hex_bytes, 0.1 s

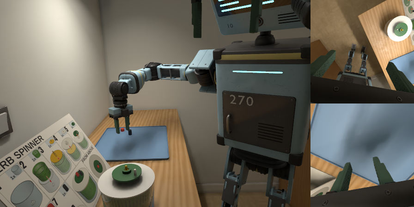R -182 372 938, 0 100 0, 75 0 67, 46. L 145 -37 444, -1 100 -1, -75 0 66, 110. Base. Camera 493, -1 25 97, 100 5 0

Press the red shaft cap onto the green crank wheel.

8F6896839800800800942800800800800800800000800800800
